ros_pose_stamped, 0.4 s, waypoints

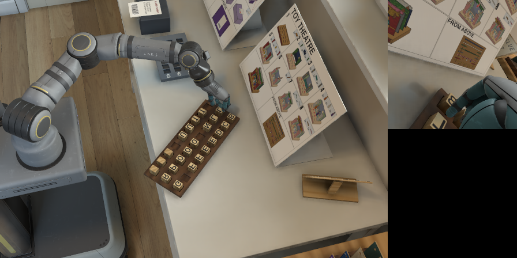R 626 16 47, 0 0 -100, 66 -75 0, 17, tips 13 18 104, 13 60 105, 5 36 62. Base. Camera 290 -796 1255, 16 52 -84, 97 -26 3
pose: {position: {x: 0.6257, y: 0.0158, z: 0.0470}, orientation: {x: -0.936, y: -0.353, z: 0.000, w: 0.000}}
gripper: {position: 0.0171}
thumb: {thumb_x: 0.0127, thumb_y: 0.0183, thumb_z: 0.1040}
index: {index_x: 0.0131, index_y: 0.0598, index_z: 0.1054}
middle: {middle_x: 0.0054, middle_y: 0.0362, middle_z: 0.0624}
base: {forward: 0.0000, left: 0.0000, turn_left: 0.000}

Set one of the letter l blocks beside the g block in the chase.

pose: {position: {x: 0.6321, y: 0.0105, z: 0.0348}, orientation: {x: -0.937, y: -0.349, z: 0.000, w: 0.000}}
gripper: {position: 0.0162}
thumb: {thumb_x: 0.0127, thumb_y: 0.0193, thumb_z: 0.1050}
index: {index_x: 0.0131, index_y: 0.0595, index_z: 0.1054}
middle: {middle_x: 0.0054, middle_y: 0.0364, middle_z: 0.0627}
